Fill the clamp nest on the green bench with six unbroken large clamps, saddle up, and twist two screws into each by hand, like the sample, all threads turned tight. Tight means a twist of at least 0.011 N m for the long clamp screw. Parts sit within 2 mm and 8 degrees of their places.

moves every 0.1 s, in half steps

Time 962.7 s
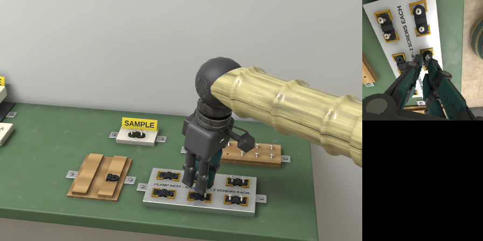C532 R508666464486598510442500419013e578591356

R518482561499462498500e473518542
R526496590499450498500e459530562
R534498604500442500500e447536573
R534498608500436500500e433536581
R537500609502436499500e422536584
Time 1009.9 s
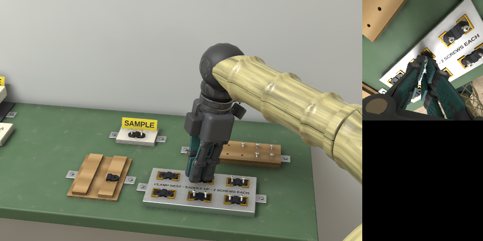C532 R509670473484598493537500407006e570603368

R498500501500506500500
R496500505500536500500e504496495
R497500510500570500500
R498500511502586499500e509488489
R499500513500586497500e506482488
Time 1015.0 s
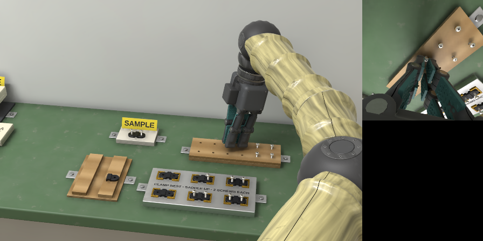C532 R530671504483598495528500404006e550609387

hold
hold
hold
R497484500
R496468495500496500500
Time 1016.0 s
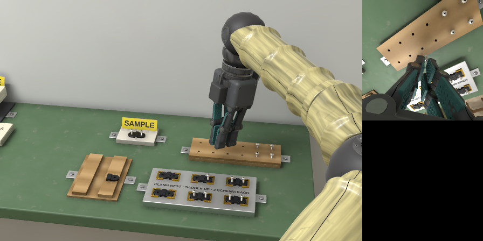C532 R520663491487599490559500419006e559603380

R432498413498434501500e534494468
R441500422498436501500
R454502437497444502500
R470510455497458502500
R481518474498474501500
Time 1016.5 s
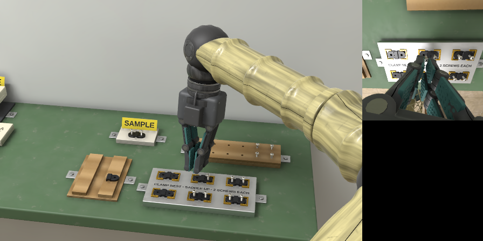C532 R507664472493599485591500459006e565601374

R489518488498486501500
R495510496e500510503
R499504498e501512502
R500502500
hold
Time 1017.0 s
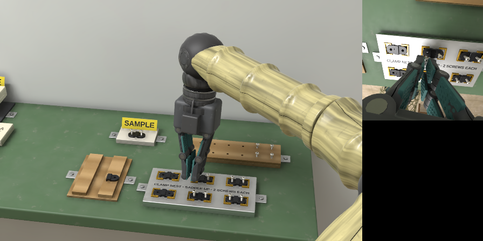C532 R506666471494598483594500465006e565603374

hold
R501500502499500496500
R502502503500500493500
R501504504
hold
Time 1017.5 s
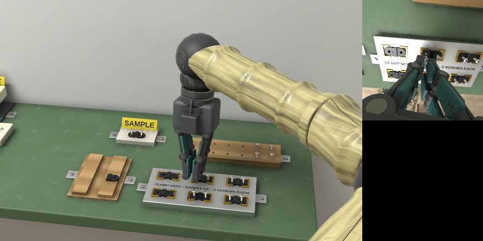C532 R506667471497599483594497465006e564602375

R500502500
R499502498
R499504498
hold
R500502500
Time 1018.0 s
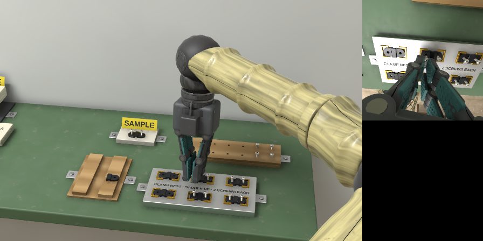C532 R506668471497599483594497465006e564603375

hold
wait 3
R497502500
R497504500
R500506500
R500506500
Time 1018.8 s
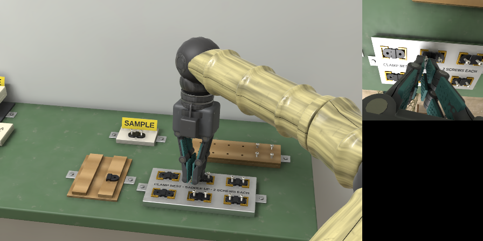C532 R506669471497599483594497465006e564603375

hold
hold
hold
R500502500
hold
hold
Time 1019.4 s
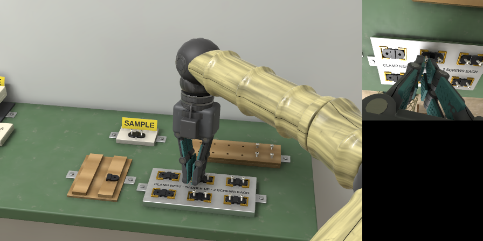C532 R506669471497599483594497465006e564603375

hold
R494502502501544502500e508508494
R490502507502588506500
R490502510502604506500e519500481
R491502511501606502500e515494484
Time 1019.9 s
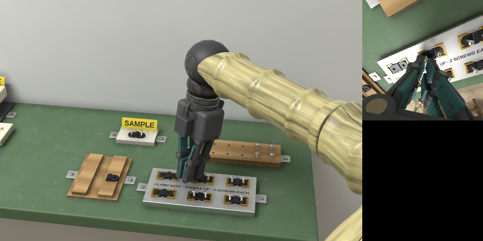C532 R504669473486598490558500418006e567604372

R492502513500604500500e512490486
R496502515500602500500e509484489
R499502516500602500500e509482486
R501502514500602500500e508478487
R505504514500598500500e505476489
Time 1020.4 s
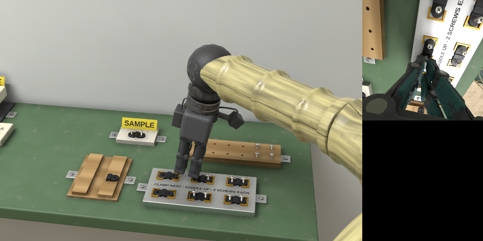C532 R503669477484599506467500406006e569599369

R507504512500596500500e500472493
R508504511500596500500e496470495
R511504509500596500500e495470496
R512504506500588500500e492470499
R510504503500570500500e490474503
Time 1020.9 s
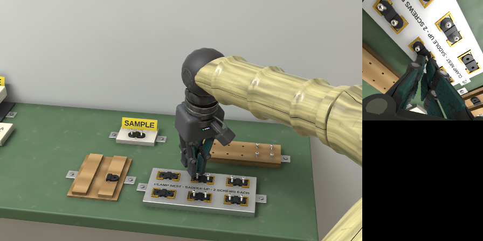C532 R506669480493598516408500461006e568591367

R504502502500530500506e496490501
R495502496499468498500
R488502494499422498500e510532500
R487498492500406500500e511540502
R490500490501404502500e508532501
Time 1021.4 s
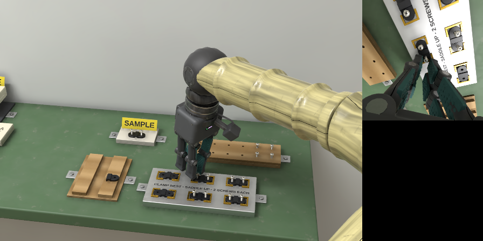C532 R504669478487599511435500424012e569594368

R493498488501402502500e504528505
R492498486500400500500e500528507
R494500485500398500500e495528514
R499500486498400501500e492522513
R501498484500400500500e491518514
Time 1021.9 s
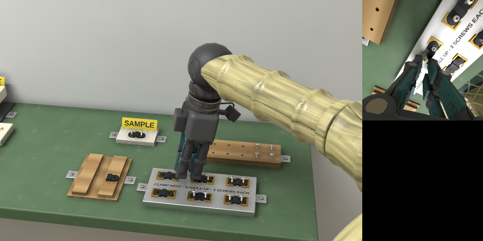C532 R503669474483598496521500402012e569601370

R505498486500398500500e489518515
R508498487500398500500e487512517
R509500489500410500500e489508513
R507498492500432500495e491502509
R499498498499494498500e497500502
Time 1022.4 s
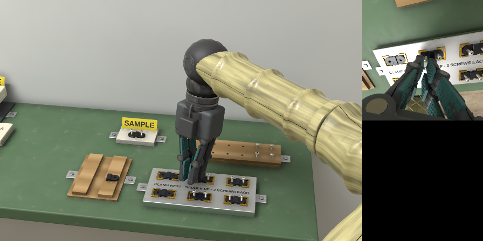C532 R505669472490598486582500443007e566604373

R490500507499562498500e505498494
R489500513500598500497e511490487
R493500515500604500500e513486483
R495500514500604500500e513484483
R496500515500602500500e511484485
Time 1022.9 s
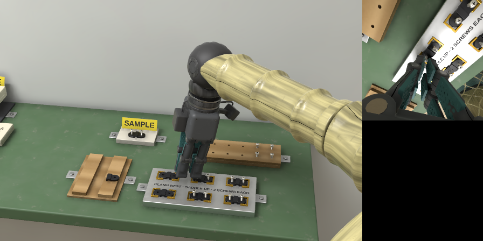C532 R503669475483598498508500400007e568602370

R499500516502600499500e508480487
R503500515502600499500e505476489
R507500512500598500500e503470488
R508500511500596500500e499466491
R510500510500596500500e493466498
